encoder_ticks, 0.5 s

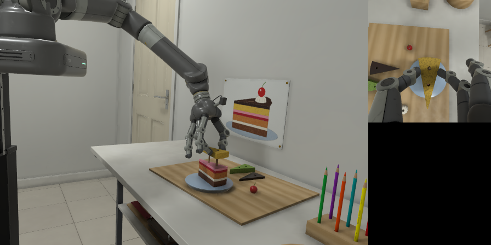R joints -71 76 -55 101 37 40 140, 591 146 147, 24 -43 -87, -85 -53 3, 37, tips 0 -33 175, 30 95 176, 0 28 178, -30 94 176. Torso joints 940. Base. Camera 403 -747 365, 8 99 -15, 100 -8 6
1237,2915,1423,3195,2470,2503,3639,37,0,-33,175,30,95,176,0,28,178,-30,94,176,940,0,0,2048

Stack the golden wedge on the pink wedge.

1249,2947,1444,3175,2493,2484,3650,22,0,-18,172,30,95,176,0,7,171,-30,94,176,940,0,0,2048
